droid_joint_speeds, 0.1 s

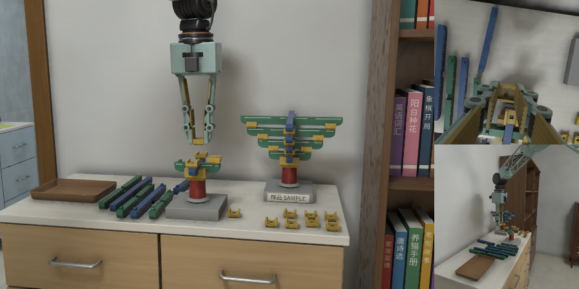R joints 25 46 75 0 57 -26, 871 -402 177, 2 -1 -100, 0 -100 1, 27. Torso joints 221. Camera -260 -678 378, 96 19 -19, 20 -98 -1

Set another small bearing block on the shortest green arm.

[0.05, -0.35, 0.65, 0.00, -0.30, -0.05, 1.00, 0.000]
